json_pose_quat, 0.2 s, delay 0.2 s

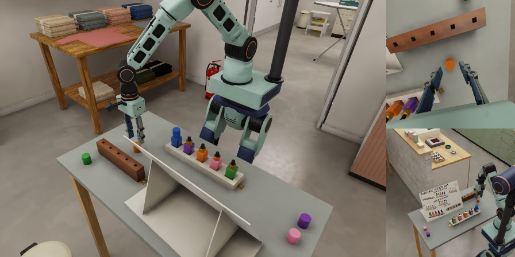R 518 -156 76, 0 0 -100, 1 -100 0, 53. Base. Camera 994 540 701, -63 -52 -58, -65 76 2
{"arm": {"position": [0.518, -0.156, 0.076], "rotation": [0.002, -1.000, -0.004, -0.001], "gripper": 0.053}, "base": [0.000, 0.000, 0.000]}

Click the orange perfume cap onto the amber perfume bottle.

{"arm": {"position": [0.518, -0.153, 0.044], "rotation": [0.002, -1.000, -0.004, 0.000]}}
